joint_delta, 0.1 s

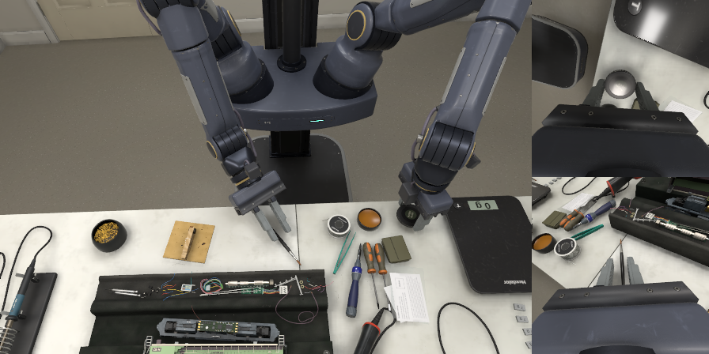R joints -16 45 -13 119 150 34 0, 536 -55 31, 67 46 -58, 57 -82 0, 24. L joints 20 40 26 94 135 -58 133, 501 236 29, 0 0 -100, 97 25 0, 56. Torso joints 412. Camera 905 -49 747, -58 -4 -81, 1 100 -5

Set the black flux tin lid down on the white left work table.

R501510501490501500501500 L501505497500497505501496
